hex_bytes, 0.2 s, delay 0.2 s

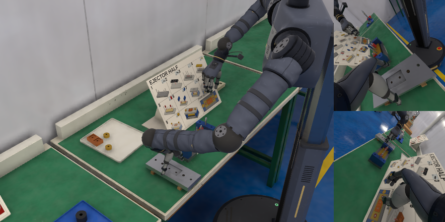R 226 972 1609, 0 100 -1, -63 -1 -77, 39, tips 15 20 124, 24 74 126, 6 74 125, -10 40 66, -22 39 60. L 22 1055 1153, 0 100 1, -63 1 -78, 96, tips 15 12 123, 24 -102 126, 6 -107 126, -10 -40 66, -21 -39 60. Base. Camera 1115, 0 57 82, 100 0 0

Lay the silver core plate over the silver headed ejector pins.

8008008008008008009808008008008008008008008008008008008008008008007FE803867800800800000800800800800800800800800800800800800800800800800800800
